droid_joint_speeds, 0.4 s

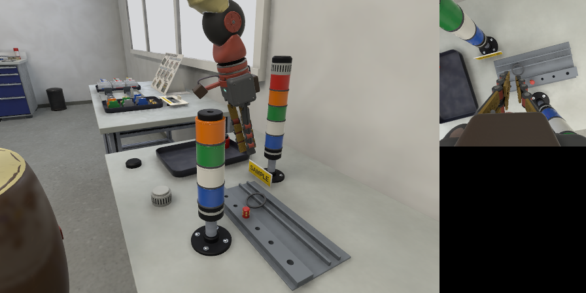R joints 24 11 37 95 1 22 9, 576 -245 172, 24 -10 -96, -56 -83 -5, 14. Torso joints 212. Camera 93 -549 405, 71 58 -39, 63 -77 1

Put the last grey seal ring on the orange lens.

[-0.03, 0.29, 0.12, -0.15, 0.03, -0.27, 0.00, 0.90, 0.000]
